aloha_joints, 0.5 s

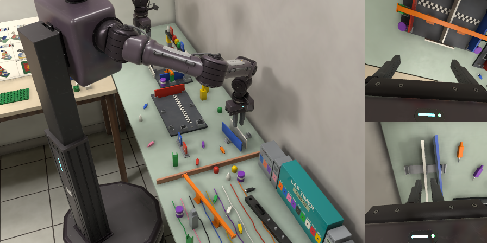R joints 69 56 -95 74 -65 -5 37, 492 -386 867, 0 0 -100, -94 33 1, 19. L joints 101 46 -125 77 -64 13 112, 548 346 974, 0 0 -100, -18 -98 0, 110. Torso joints 844. Base. Camera -514 -1220 1963, 49 59 -64, 75 -66 -3
[1.754, 0.795, -2.189, 1.340, -1.118, 0.231, 1.948, 1.00, 1.199, 0.975, -1.662, 1.292, -1.128, -0.087, 0.647, 0.17, 0.844, 0.000, 0.000, 0.000]

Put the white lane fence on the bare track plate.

[1.754, 0.794, -2.189, 1.340, -1.118, 0.231, 1.948, 1.00, 1.177, 0.959, -1.666, 1.250, -1.103, -0.080, 0.637, 0.17, 0.844, 0.000, 0.000, 0.000]
